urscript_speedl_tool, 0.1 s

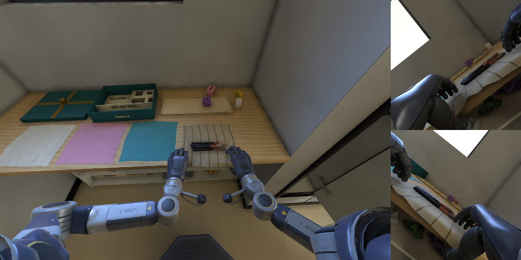R 155 582 343, -12 77 63, -15 -64 76, 57, tips 15 13 124, 21 84 125, 4 85 126, -13 82 122, -27 84 109. L -48 581 334, 6 77 64, -7 64 -76, 58, tips 15 -11 124, 21 -84 125, 4 -85 126, -13 -83 121, -28 -84 109. Base. Camera 1416, 0 74 67, 100 0 0

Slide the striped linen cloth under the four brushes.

speedl(in_tool([-0.001, 0.001, -0.011, 0.00, 0.00, 0.00]), a=5) # right
rq_move(121) # right
set_thumb([0.000, 0.000, 0.000]) # right
set_index([0.000, -0.011, 0.000]) # right
set_middle([0.000, -0.014, 0.000]) # right
set_ring([0.000, -0.015, 0.000]) # right
set_little([0.003, -0.010, -0.001]) # right
speedl(in_tool([0.002, 0.003, -0.010, 0.00, 0.00, 0.00]), a=5) # left
rq_move(118) # left
set_thumb([0.000, 0.000, 0.000]) # left
set_index([0.000, 0.011, 0.000]) # left
set_middle([0.000, 0.014, 0.000]) # left
set_ring([0.000, 0.012, 0.000]) # left
set_little([0.000, 0.011, 0.000]) # left
set_base([0.000, 0.000, 0.00])
